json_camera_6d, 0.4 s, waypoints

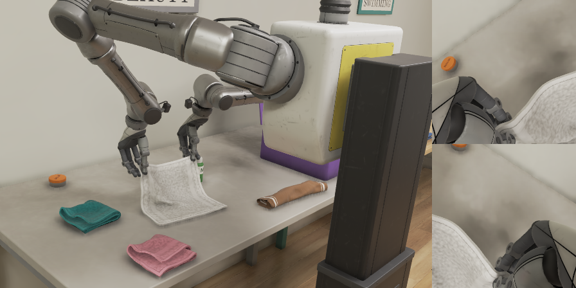R -77 43 1593, 16 99 -3, -67 13 73, 0, tips 18 48 133, 26 61 136, 7 60 136, -11 53 131. L -217 79 1456, 27 96 8, 67 -13 -73, 0, tips 18 -47 133, 26 -60 136, 6 -60 135, -11 -55 131. Base. Camera 667, 7 -95 -31
{"right": {"position": [-0.077, 0.043, 1.593], "rotation": [-0.725, 0.096, -0.683, -0.671, 0.127, 0.730], "gripper": 0.000, "thumb": [0.018, 0.048, 0.133], "index": [0.026, 0.061, 0.136], "middle": [0.007, 0.060, 0.136], "ring": [-0.011, 0.053, 0.131]}, "left": {"position": [-0.217, 0.079, 1.456], "rotation": [0.689, -0.250, 0.680, 0.674, -0.126, -0.728], "gripper": 0.000, "thumb": [0.018, -0.047, 0.133], "index": [0.026, -0.060, 0.136], "middle": [0.006, -0.060, 0.135], "ring": [-0.011, -0.055, 0.131]}, "base": [0.000, 0.000, 0.000]}

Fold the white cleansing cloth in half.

{"right": {"position": [-0.101, 0.062, 1.623], "rotation": [-0.724, 0.097, -0.683, -0.672, 0.128, 0.730], "gripper": 0.000, "thumb": [0.019, 0.064, 0.126], "index": [0.023, 0.046, 0.131], "middle": [0.006, 0.054, 0.133], "ring": [-0.011, 0.053, 0.131]}, "left": {"position": [-0.243, 0.097, 1.486], "rotation": [0.687, -0.249, 0.682, 0.676, -0.125, -0.726], "gripper": 0.000, "thumb": [0.019, -0.064, 0.126], "index": [0.023, -0.048, 0.130], "middle": [0.006, -0.055, 0.132], "ring": [-0.011, -0.055, 0.131]}, "base": [0.000, 0.000, 0.000]}
